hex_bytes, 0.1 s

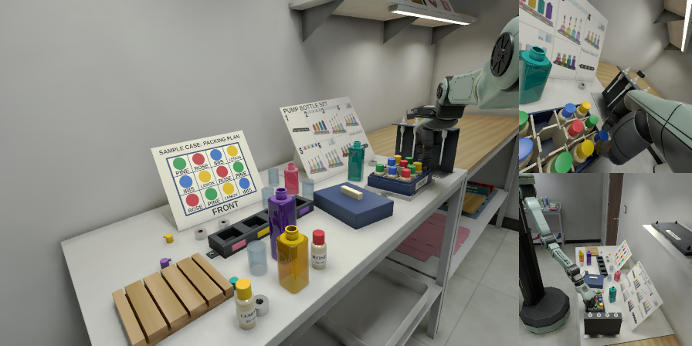R 511 288 857, 3 100 8, 27 -8 96, 7, tips 20 39 148, 21 76 149, 8 54 76, -13 51 67. Base. Camera 378, -2 33 94, 100 7 0

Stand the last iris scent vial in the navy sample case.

8007FC808800800800FFF800800800800800800800800800800800800800800800
